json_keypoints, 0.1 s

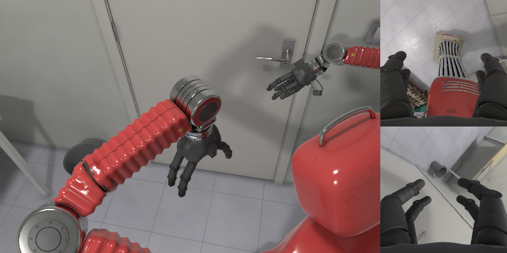R 551 -341 1010, 37 63 -68, -17 77 62, 57, tips 18 -41 147, 18 33 147, -18 33 147, -18 -33 147. L 326 129 1233, 1 0 -100, 15 -99 0, 126, tips 18 74 147, 18 -74 147, -18 -74 147, -18 74 147. Camera -46 340 1931, 55 -29 -78, -54 -84 -7
{"right": {"points": [506.5, -416.4, 1091.6, 557.5, -370.5, 985.8, 544.5, -311.0, 1033.7], "thumb": [18.4, -40.6, 147.0], "index": [18.4, 32.9, 147.1], "middle": [-18.4, 32.9, 147.1], "ring": [-18.4, -32.9, 147.1]}, "left": {"points": [325.2, 128.5, 1352.7, 336.8, 56.4, 1232.7, 315.2, 200.9, 1232.7], "thumb": [18.4, 74.0, 146.6], "index": [18.4, -74.1, 146.5], "middle": [-18.4, -74.1, 146.5], "ring": [-18.4, 74.1, 146.5]}}

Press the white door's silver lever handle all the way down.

{"right": {"points": [507.1, -416.7, 1054.5, 570.4, -357.6, 964.5, 557.9, -310.2, 1013.5], "thumb": [18.4, -34.2, 147.0], "index": [18.4, 30.8, 147.0], "middle": [-18.4, 30.8, 147.0], "ring": [-18.4, -30.8, 147.0]}, "left": {"points": [283.4, 142.8, 1363.5, 295.8, 71.3, 1243.2, 270.4, 215.2, 1243.8]}}
